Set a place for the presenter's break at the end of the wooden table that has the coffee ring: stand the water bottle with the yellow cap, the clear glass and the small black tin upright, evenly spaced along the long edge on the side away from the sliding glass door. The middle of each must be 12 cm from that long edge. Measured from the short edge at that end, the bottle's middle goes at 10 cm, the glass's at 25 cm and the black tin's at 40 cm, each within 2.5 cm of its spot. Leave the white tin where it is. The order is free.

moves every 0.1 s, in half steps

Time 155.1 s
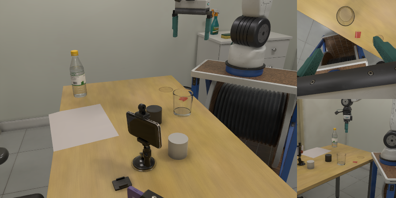C524 R537542477500600500413500550110

hold
R498508498
R497522496
R495542493500504500500
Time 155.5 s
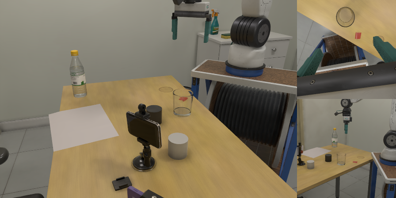C524 R537546476500600500414500551110

R493564489500506500500
R490582487500506500500
R486590484500508500500
R488594484500510500500
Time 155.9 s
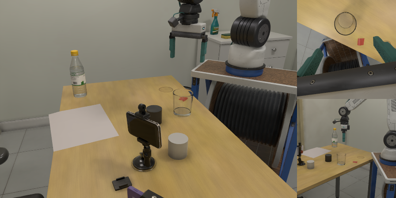C524 R534562473500600500416500555110

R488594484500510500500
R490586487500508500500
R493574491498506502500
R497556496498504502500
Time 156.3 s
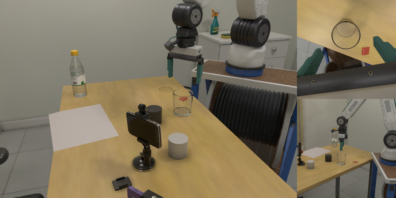C524 R532582470500600500420500560110

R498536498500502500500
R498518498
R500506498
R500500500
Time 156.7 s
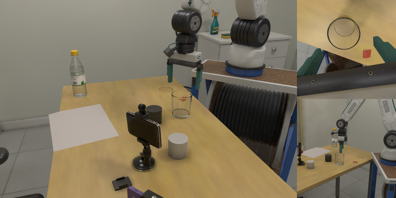C524 R532586470500600500420500561110

hold
hold
R500500498
R494502487
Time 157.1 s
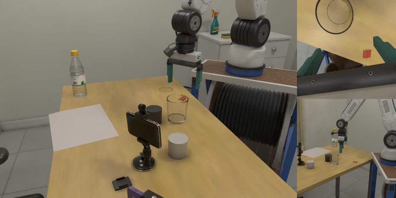C524 R532586469500600500420500561110

R486506472
R477508457
R475508448
R479508457
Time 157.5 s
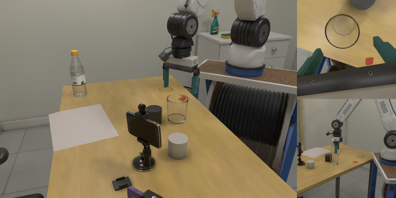C524 R527588460500600500420500561110

R486506472
R492502485
hold
hold
hold
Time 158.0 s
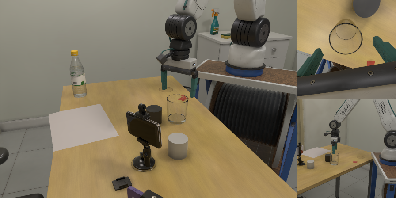C524 R526588457500600500420500561110

R498514498
R499532496
R499546496
R498552498
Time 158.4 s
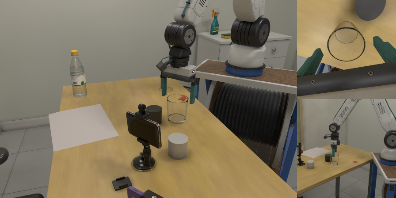C524 R525596456500600500420500561110

R498542498
R500526500
R502512500
hold
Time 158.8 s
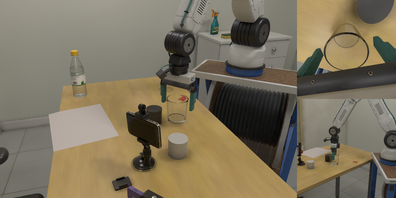C524 R525601456500600500420500561110

hold
hold
R500500500500500500461
hold
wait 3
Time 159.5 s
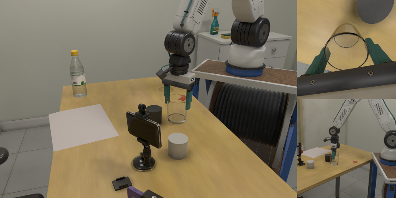C524 R525601456500600500420500561079

hold
R500494500
R500486500
R500474500
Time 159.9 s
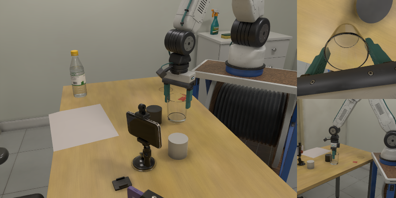C524 R525599456500600500420500561079

R500464500
R500462500
R500470500
R500484500
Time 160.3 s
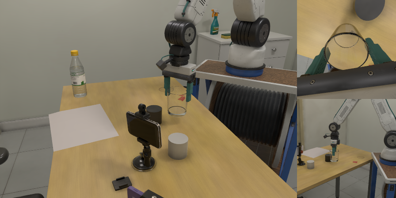C524 R525593456500600500420500561079

hold
R500496500
hold
hold
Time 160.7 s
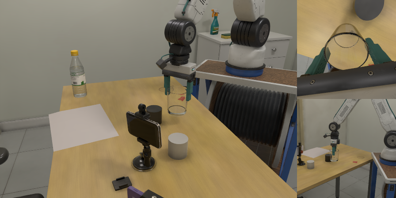C524 R525592456500600500420500561079

R498498516500502500500
R497496538500506500500
R496494564500512500500
R493492584500518500500
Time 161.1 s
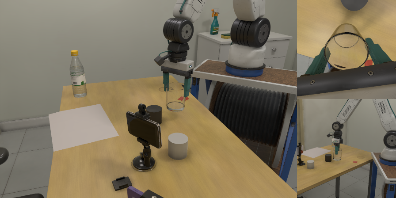C524 R524592466500600500425500566079

R491492598500522500500
R490494604500526500500
R492496606502530500500
R492496606502532500500
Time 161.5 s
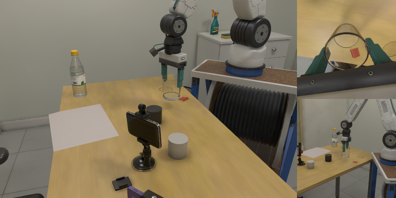C524 R522591489500600500440500580079

R492498606502530500500
R490502606500528500500
R490512604500524500500
R491522596502520500500
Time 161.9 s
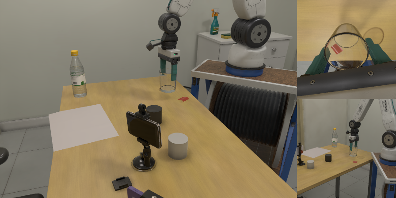C524 R520593512500600499457501590079

R495534568502512500500
R497540540502506500500
R497534520
R499522506
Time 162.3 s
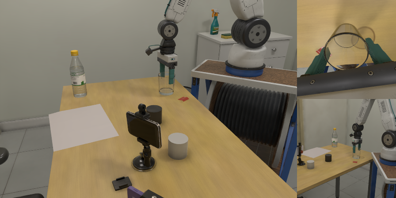C524 R519601520500600500461500592079

R500510500
hold
hold
R500502500500500500531
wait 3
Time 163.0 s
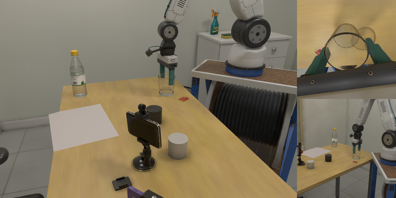C524 R519601520500600500461500592087

R500500500
R500494500
R500482500
R500468498
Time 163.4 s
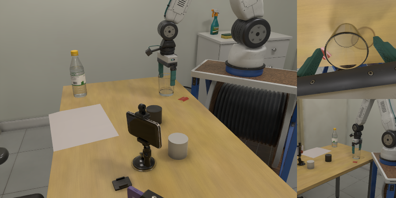C524 R519600520500600500461500592110

R497446490
R495430475
R487440446
R479460418
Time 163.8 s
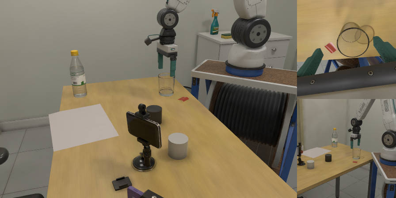C524 R518587513500600500461500592110

R476480404
R477494400
R475504398
R475508398
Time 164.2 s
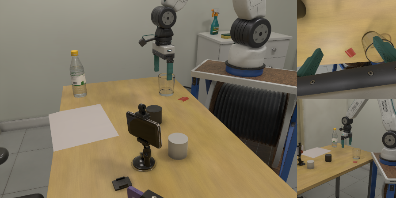C524 R513584495500600501461499592110

R475512398
R475514400
R475518400
R477522402
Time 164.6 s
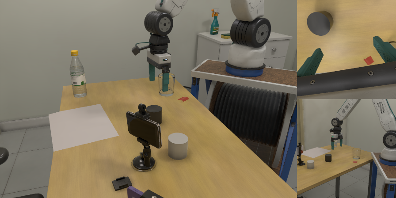C524 R508587472500600501461499592110

R479524415
R481526431
R488526454
R495524477
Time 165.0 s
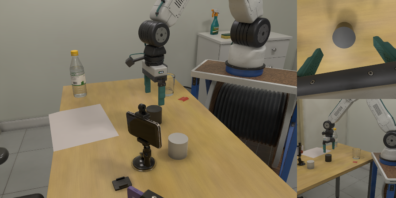C524 R504593454500600501461500592110

R497514492
R500504498
hold
hold
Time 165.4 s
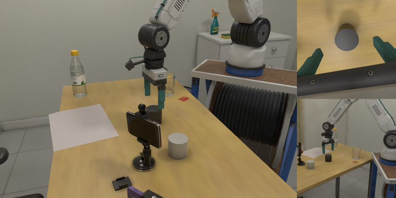C524 R503595453500600500461500592110

R500510500
R500524500
R500540500
R500550502
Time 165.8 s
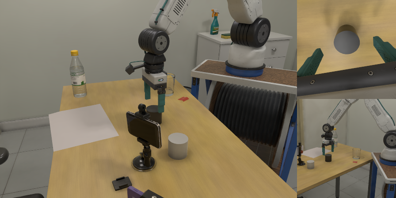C524 R503600453500600500461500592110

R500550502
R500540500
R500528500
R500518500
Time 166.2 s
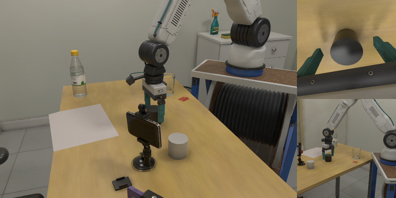C524 R503609453500600500461500592110

R500510500
hold
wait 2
R500498500500500500460
R500498500500500500460
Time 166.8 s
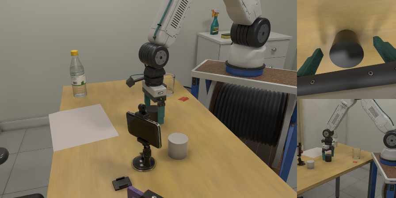C524 R503610453500600500461500592110

R500500500500500500460
hold
R500500500500500500460
R500500500500500500482
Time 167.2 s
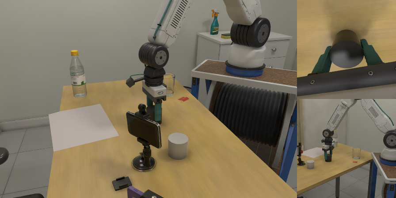C524 R503611453500600500461500592060

hold
hold
R500494500
R500486500500500500490
R500474500
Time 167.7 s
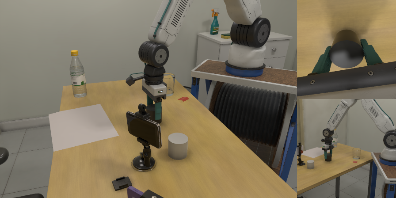C524 R503609453500600500461500592059

R500466500
R500464500
R500470500
R500482500
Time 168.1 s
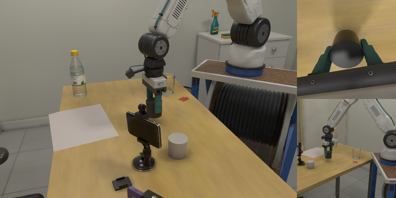C524 R503602453500600500461500592059

hold
hold
hold
R510496513
R522494529
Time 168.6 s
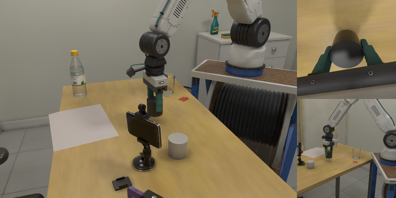C524 R504602454500600500461500592059

R538492547
R552492563
R560492577500502500500
R564496581
